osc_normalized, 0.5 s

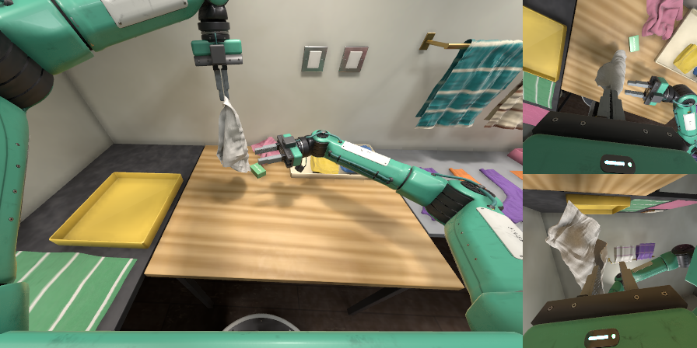R 586 5 992, -25 97 -6, -96 -25 -14, 36. L 635 103 1163, -9 -2 -100, 20 -98 0, 2. Base. Head 0 43. Camera 139 0 1334, 73 0 -69, 0 -100 0

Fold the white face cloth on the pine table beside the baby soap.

[-0.034, 0.197, 0.002, 0.028, -0.079, 0.105, 0.34, 0.001, 0.002, 0.000, 0.000, 0.000, 0.000, 0.96, 0.000, 0.000, 0.000, 0.000, 0.000]
